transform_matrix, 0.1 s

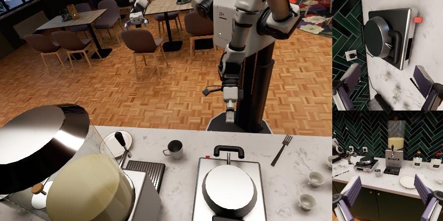R 545 -283 422, 49 87 -7, 87 -49 2, 96. L 539 399 202, 53 53 -66, -46 -47 -75, 96. Camera 925 756 789, -28 -68 -68, -83 53 -19
right matrix: 0.015 0.870 0.494 0.545 0.071 -0.493 0.867 -0.283 0.997 0.022 -0.069 0.422; gripper: 0.096
left matrix: 0.709 -0.462 0.532 0.539 -0.705 -0.468 0.532 0.399 0.003 -0.753 -0.658 0.202; gripper: 0.096

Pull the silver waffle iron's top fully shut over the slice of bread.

done
